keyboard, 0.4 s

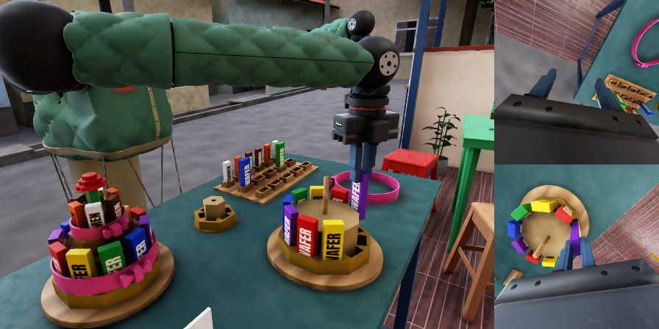R 214 230 552, 0 100 0, 96 0 27, 15. L 394 124 1139, 0 100 0, -48 0 -88, 74. Base. Camera 391, -1 34 94, 100 4 0

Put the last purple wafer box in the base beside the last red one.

R> a2 f16 s1 x5
